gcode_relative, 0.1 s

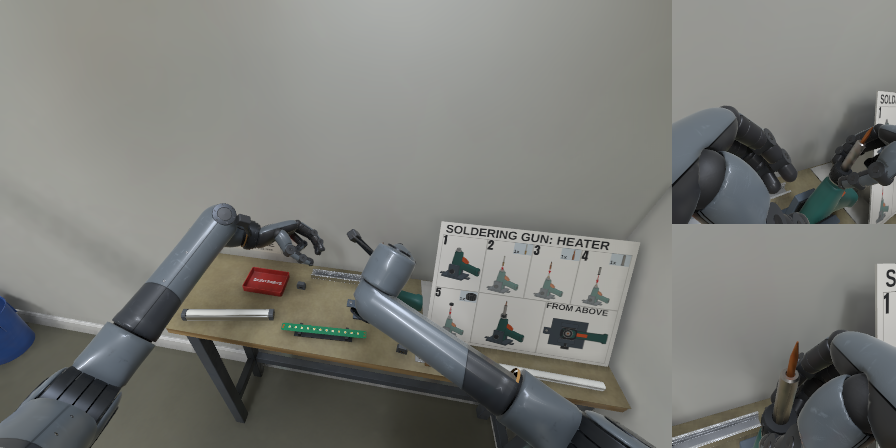R 644 -1 164, 31 35 -88, 76 -66 1, 24, tips 18 27 123, 25 68 124, 6 66 124, -13 40 62. L 617 159 210, -23 -81 -54, -96 28 -1, 27, tips 17 -25 123, 25 -68 125, 6 -68 124, -13 -41 67. Base. Camera 134 15 709, 76 14 -63, 18 -98 0

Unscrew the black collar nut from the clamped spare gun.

T1 G91 G1 X0.0 Y0.0 Z0.0 A0.1 B0.0 C9.6 S7.9
T1 M100 (thumb) -0.2 1.7 -0.6
T1 M100 (index) 0.0 -1.1 -0.5
T1 M100 (ring) 0.0 0.0 -1.0
T2 G91 G1 X0.0 Y0.0 Z0.0 A0.0 B0.0 C0.0 S27.2
